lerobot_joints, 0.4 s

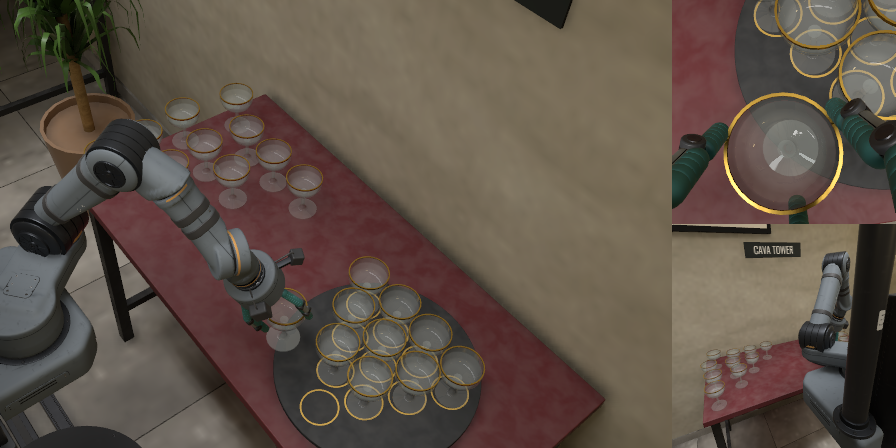R joints -39 97 31 113 38 34 44, 491 -192 163, 43 -1 -90, 45 -87 22, 91. Torso joints 712. Base. Camera -74 -862 1416, 48 46 -75, 76 -65 8
{"j1.pos": -39.4, "j2.pos": 97.1, "j3.pos": 30.9, "j4.pos": 113.2, "j5.pos": 37.5, "j6.pos": 34.3, "j7.pos": 44.3, "grip.pos": 71, "t1.pos": 712.2, "forward.pos": 0.0, "left.pos": 0.0, "turn_left.pos": 0.0}

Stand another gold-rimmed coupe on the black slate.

{"j1.pos": -26.1, "j2.pos": 97.7, "j3.pos": 34.5, "j4.pos": 105.8, "j5.pos": 29.3, "j6.pos": 44.2, "j7.pos": 35.3, "grip.pos": 60, "t1.pos": 712.2, "forward.pos": 0.0, "left.pos": 0.2, "turn_left.pos": 0.0}
